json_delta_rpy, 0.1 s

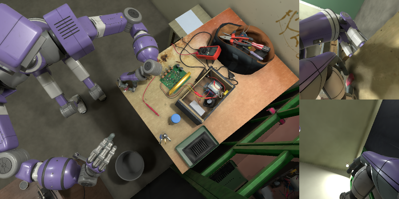R 560 102 377, -30 91 28, 26 -21 94, 52, tips 14 14 124, 21 80 126, 4 80 125, -12 81 122. L 333 261 1, 32 -53 -79, 86 52 0, 16, tips 17 -25 106, 17 -69 108, 6 -44 74, -10 -40 66. Camera 648 189 1001, -19 14 -97, 57 82 1

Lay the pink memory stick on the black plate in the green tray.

{"left": {"grip": 0.12, "thumb": {"thumb_x": 0.8, "thumb_y": -4.1, "thumb_z": -0.1}, "index": {"index_x": 0.7, "index_y": 3.7, "index_z": -0.4}}}
